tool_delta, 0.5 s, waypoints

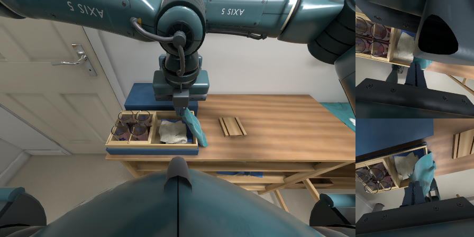R 7 239 309, 0 98 -21, 100 0 0, 4. L 7 238 244, 1 98 21, 100 -1 0, 2. Base. Head 0 48. Camera 427, 0 74 67, 100 0 0

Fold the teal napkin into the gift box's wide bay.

R504465518500500500496 L496464518500500500498
